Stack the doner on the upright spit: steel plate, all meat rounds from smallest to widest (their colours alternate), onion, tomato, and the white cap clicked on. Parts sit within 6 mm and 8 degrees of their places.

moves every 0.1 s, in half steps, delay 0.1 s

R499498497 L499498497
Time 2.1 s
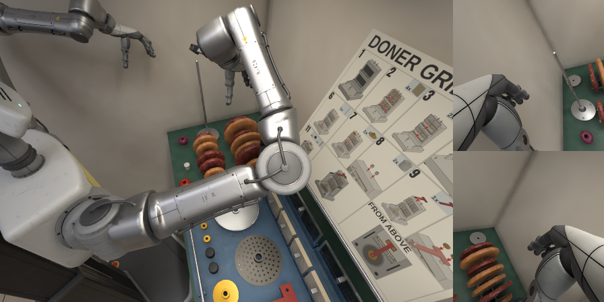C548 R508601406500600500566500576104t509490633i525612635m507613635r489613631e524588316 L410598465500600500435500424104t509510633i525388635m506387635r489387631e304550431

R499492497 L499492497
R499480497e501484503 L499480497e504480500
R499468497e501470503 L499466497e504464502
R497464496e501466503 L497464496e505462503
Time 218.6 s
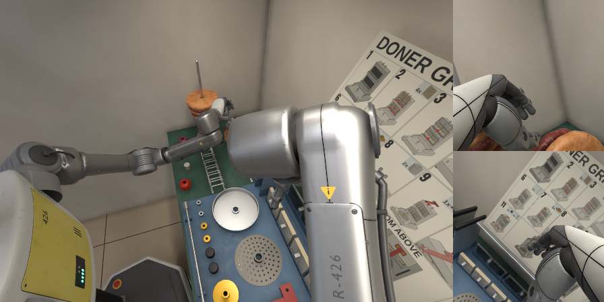C548 R532595309500600500589500546104t509490633i525612635m507613635r489613631e514581218 L501662456541581542507543410028t515472634i525427636m507427635r488426631e404675394

L516502525464494507500
L512500523465496506500
L510500519463496505500
L506500515464494507500
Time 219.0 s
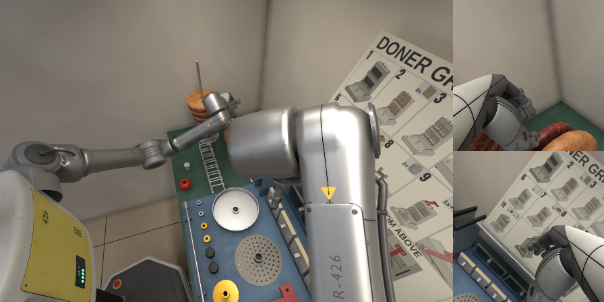C548 R532595309500600500589500546104t509490633i525612635m507613635r489613631e514581218 L505664461536591519509516402028t515472634i525427636m507427635r488426631e416666396

L504498514464494507500
L502496513464494507500
L500496512464494507500
L500496509465494506500
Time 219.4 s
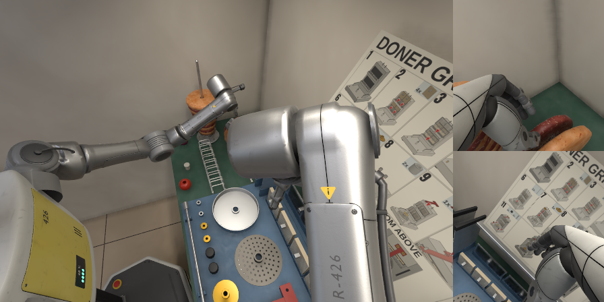C548 R532595309500600500589500546104t509490633i525612635m507613635r489613631e514581218 L506664463531595494513489401028t515472634i525427636m507427635r488426631e425655397

L498496508467494507500
L496496507471494507500
L495496504477496505500
L496496503487498502500
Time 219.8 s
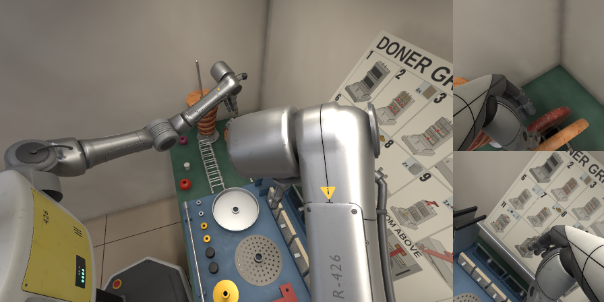C548 R532595309500600500589500546104t509490633i525612635m507613635r489613631e514581218 L506664464527592472518466408028t515472634i525427636m507427635r488426631e432641400

hold
L496498498500500500500
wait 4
L497498501
hold
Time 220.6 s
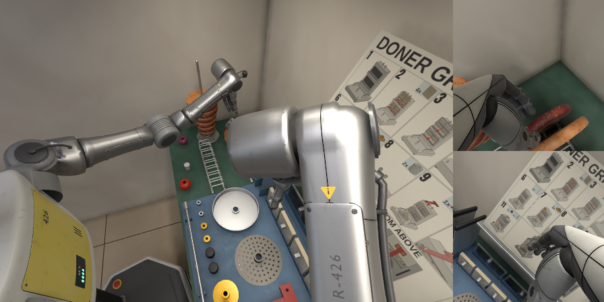C548 R532595309500600500589500546104t509490633i525612635m507613635r489613631e514581218 L506664464526591468519463409028t515472634i525427636m507427635r488426631e434638401

L496498498
hold
hold
L500518500498500499500
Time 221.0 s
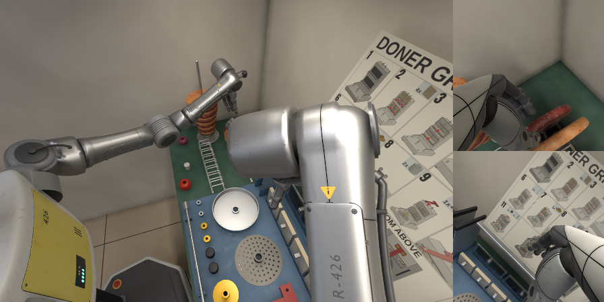C548 R532595309500600500589500546104t509490633i525612635m507613635r489613631e514581218 L506664464526591468519463409028t515472634i525427636m507427635r488426631e434638401

L504540502497500501500
L506546501
L506542501
L504540500
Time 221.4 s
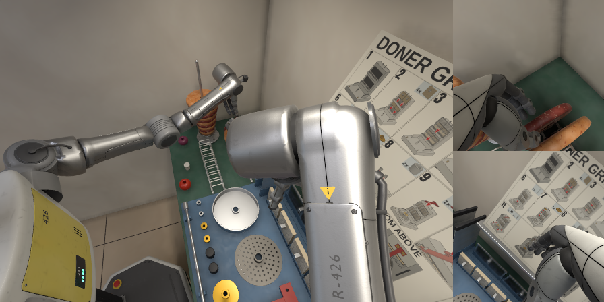C548 R532595309500600500589500546104t509490633i525612635m507613635r489613631e514581218 L507671465526591467519462410028t515472634i525427636m507427635r488426631e434638400

L503538499
L503538499
L503536499
L501520498
